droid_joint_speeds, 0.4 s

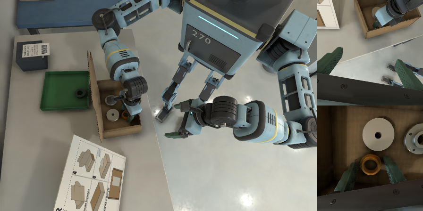R joints 90 30 -85 96 61 -87 91, 522 -144 21, 19 -9 -98, -43 -90 0, 56. L joints 98 38 -71 107 89 -69 -7, 499 58 201, 16 -54 -83, -96 -28 0, 110. Torso joints 461. Base. Camera 805 96 859, -44 -15 -89, -56 82 13

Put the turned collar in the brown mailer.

[0.15, 0.02, 0.13, 0.14, 0.15, -0.22, 0.04, 0.49, 0.00, 0.00, 0.00, 0.00, 0.00, 0.00, 0.00, 0.00, 0.000, 0.000, 0.000, 0.000]
